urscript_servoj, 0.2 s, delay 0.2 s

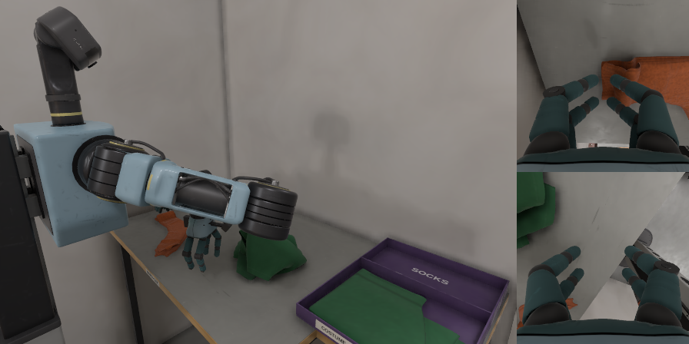R joints 69 54 -92 140 -113 87 62, 289 -139 116, 0 0 -100, -91 -42 0, 59, tips 19 -38 131, 19 37 131, -19 37 131, -19 -37 131. L joints 19 56 -19 82 58 -89 94, 453 463 43, 0 0 -100, 0 -100 0, 14, tips 18 17 130, 19 -13 129, -19 -13 129, -19 14 129. Torso joints 744. Base. Camera -105 -785 574, 66 70 -27, 72 -69 -3
servoj([1.1958, 0.9437, -1.6113, 2.4358, -1.9793, 1.5124, 1.0749]) # right
rq_move(121) # right
set_thumb([0.019, -0.038, 0.131]) # right
set_index([0.019, 0.037, 0.131]) # right
set_middle([-0.019, 0.037, 0.131]) # right
set_ring([-0.019, -0.037, 0.131]) # right
servoj([0.3319, 0.9737, -0.3374, 1.4263, 1.0041, -1.5450, 1.6320]) # left
rq_move(222) # left
set_thumb([0.018, 0.017, 0.130]) # left
set_index([0.019, -0.013, 0.129]) # left
set_middle([-0.019, -0.013, 0.129]) # left
set_ring([-0.019, 0.014, 0.129]) # left
set_torso([0.744])
set_base([0.000, 0.000, 0.0000])

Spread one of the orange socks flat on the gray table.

rq_move(120) # right
set_thumb([0.019, -0.037, 0.131]) # right
set_index([0.019, 0.038, 0.131]) # right
servoj([0.3243, 0.9423, -0.3566, 1.3924, 0.9762, -1.5038, 1.6257]) # left
rq_move(202) # left
set_thumb([0.018, 0.020, 0.131]) # left
set_index([0.019, -0.020, 0.131]) # left
set_middle([-0.019, -0.020, 0.131]) # left
set_ring([-0.019, 0.020, 0.131]) # left
